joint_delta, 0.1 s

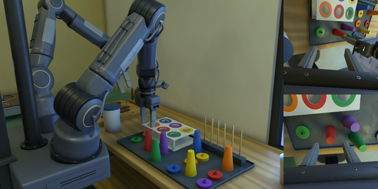R joints -14 45 13 105 -39 47 55, 424 -38 931, 0 0 -100, 0 -100 0, 53. L joints 3 23 -3 104 19 55 -17, 442 153 1038, 0 -56 -83, 1 -83 56, 63. Torso joints 573. Base. Camera -244 -947 1380, 55 78 -28, 81 -58 -4

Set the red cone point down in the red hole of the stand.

R502509501501490490508500 B500500500
